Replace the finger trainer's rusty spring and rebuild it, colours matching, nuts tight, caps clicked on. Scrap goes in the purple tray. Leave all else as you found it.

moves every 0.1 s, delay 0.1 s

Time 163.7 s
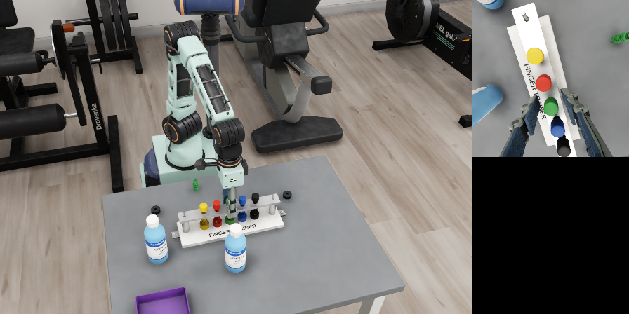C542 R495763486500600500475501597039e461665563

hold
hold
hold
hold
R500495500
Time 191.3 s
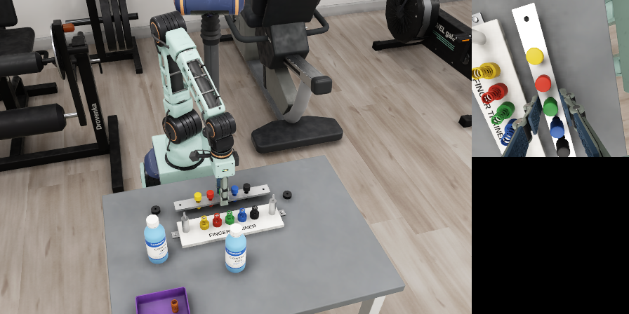C542 R489774508500600500475500597036e449664576

hold
R500495500
R500490500
R500484500
R500480500
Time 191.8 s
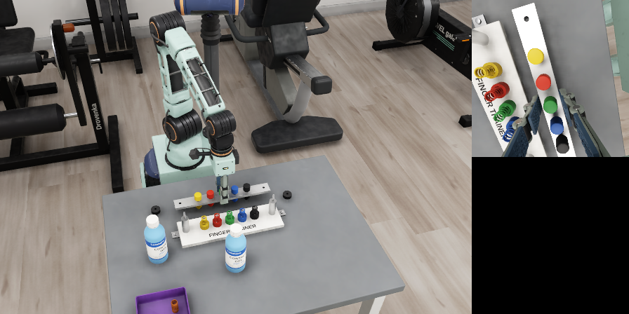C542 R489772508500600500475500597036e449664577

R501474498
R501471495
R504468485
R506470475
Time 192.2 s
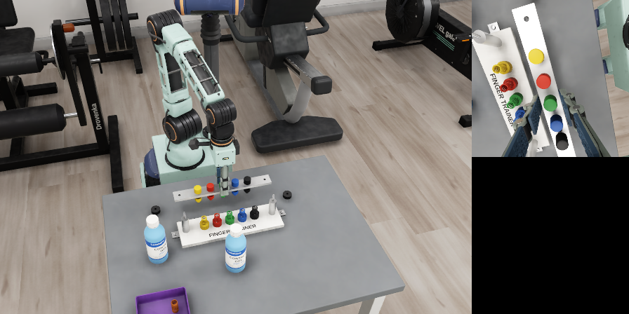C542 R490760507500600500475500597036e447665579

R509478466
R510487462
R510496465
R507501473
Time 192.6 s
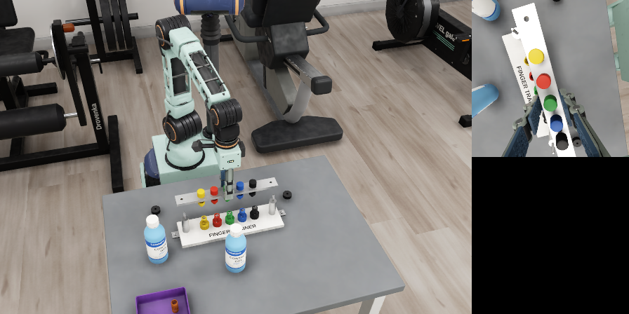C542 R494752492500600501475499597036e454664571

R504504485
R501506495
R500505499
R500501500
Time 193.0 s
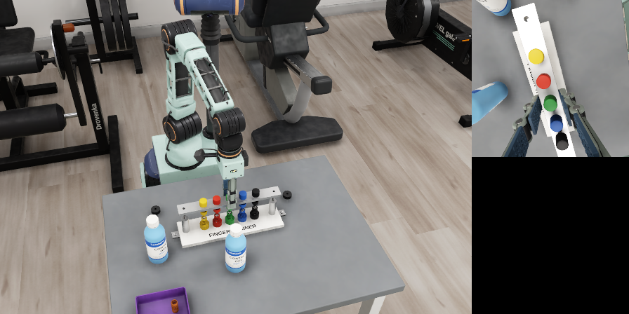C542 R495755486500600500475500597036e459665564

hold
hold
R500500501
R500503501
R501504500
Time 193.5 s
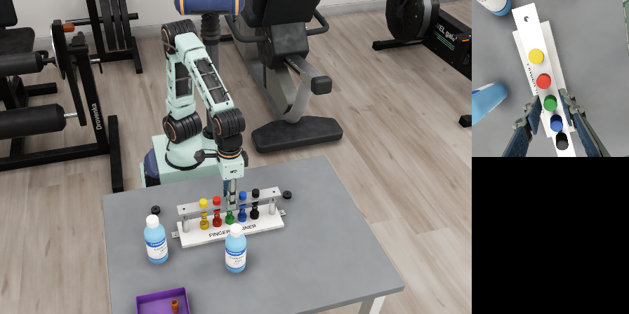C542 R495755486500600500475500597036e459665564

R501504500
R500505500
R500505500
R500504500
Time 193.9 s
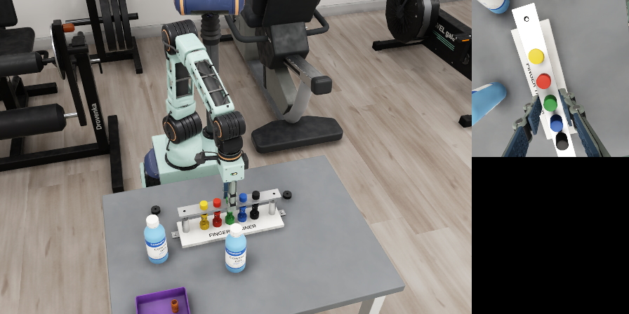C542 R495757486500600500475500597036e459665564

R500504500
R500504500
R500504500
R500504500
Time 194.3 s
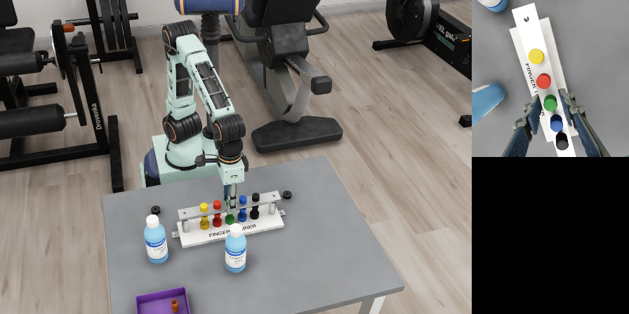C542 R496760486500600500475500597036e460665563

R500505501
R500505500
R500505500
R500505500
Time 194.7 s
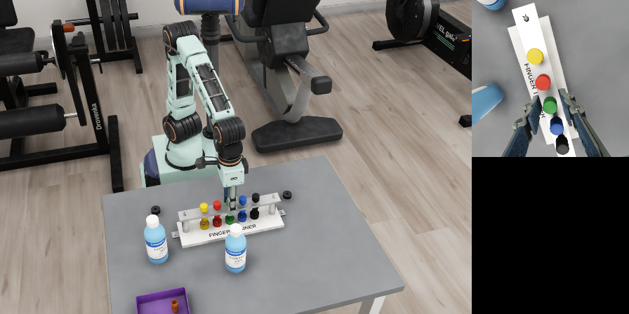C542 R495762486500600500475500597036e460665563

R500505500
R500503500
R500499500
hold
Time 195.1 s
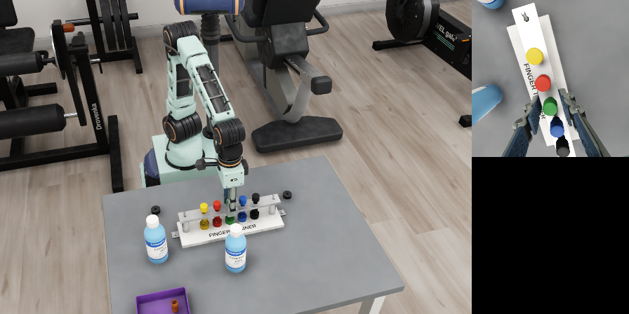C542 R495763486500600500475500597036e460665562

hold
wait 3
R500500500500500500514
hold
hold
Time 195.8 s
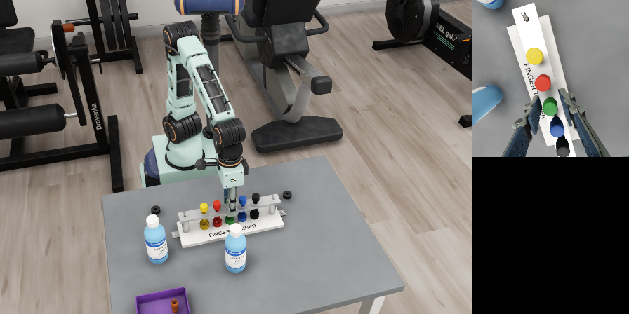C542 R496763486500600500475500597037e460665563

hold
R500498500
R500492500
R499486500
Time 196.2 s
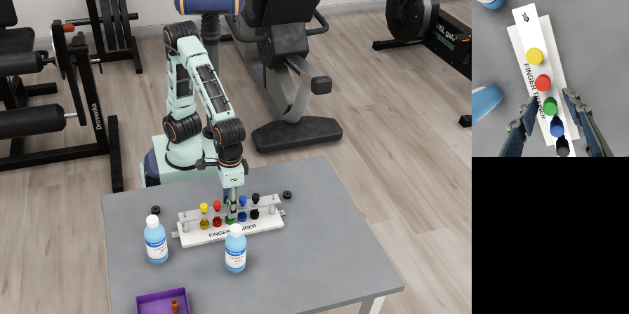C542 R496762486500600500475500597050e460665563

R499480500
R500478501
R500477500
R496480501500499500500
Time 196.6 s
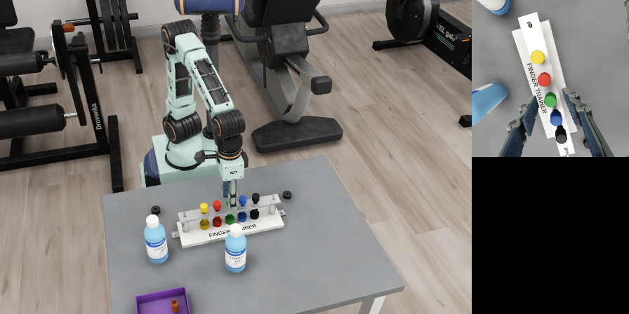C542 R495755487500600500475500597050e459665565

R486485503501498500500
R483491504501498500500
R489496502
R498499500500499500500
